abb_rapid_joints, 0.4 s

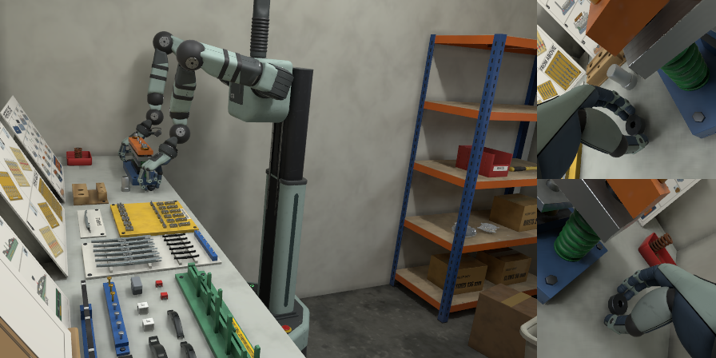R joints 116 15 1 115 -3 35 -17, 480 -244 16, 0 0 -100, 100 1 0, 32, tips 12 16 104, 20 61 106, 5 61 106, -8 34 55. L joints 108 3 32 113 50 34 33, 464 132 15, 0 -1 -100, -95 -30 0, 31, tips 13 -17 104, 20 -61 105, 5 -62 105, -8 -34 56. Torso joints 802. Base. Camera 734 1629 470, -41 -87 -26, -91 40 8
T_ROB_R: MoveAbsJ [116.3,14.8,0.7,114.9,-3.0,35.3,-17.2], vmax, fine, tool0;
T_ROB_R: g_MoveTo 32.1;
T_ROB_R: Set_thumb [12.4,16.0,104.5];
T_ROB_R: Set_index [20.1,60.7,105.6];
T_ROB_R: Set_middle [5.0,60.8,105.5];
T_ROB_R: Set_ring [-8.1,33.8,55.3];
T_ROB_L: MoveAbsJ [108.0,2.5,32.1,113.1,50.0,34.2,33.2], vmax, fine, tool0;
T_ROB_L: g_MoveTo 31.5;
T_ROB_L: Set_thumb [12.9,-17.4,104.3];
T_ROB_L: Set_index [19.9,-61.0,105.1];
T_ROB_L: Set_middle [5.1,-61.9,104.8];
T_ROB_L: Set_ring [-8.3,-33.7,55.9];
Set_torso [801.6];
Set_base [0.0,0.0,0.0];

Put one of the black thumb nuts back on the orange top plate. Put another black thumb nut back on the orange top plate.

T_ROB_R: g_MoveTo 17.9;
T_ROB_R: Set_thumb [12.5,22.3,104.5];
T_ROB_R: Set_index [20.2,51.5,105.6];
T_ROB_R: Set_middle [5.0,52.0,105.5];
T_ROB_R: Set_ring [-8.1,33.3,55.7];
T_ROB_L: g_MoveTo 19.8;
T_ROB_L: Set_thumb [12.9,-23.6,104.5];
T_ROB_L: Set_index [19.9,-53.5,105.2];
T_ROB_L: Set_middle [5.0,-55.9,104.8];
T_ROB_L: Set_ring [-8.2,-33.7,56.3];
Set_base [0.0,-0.1,0.0];
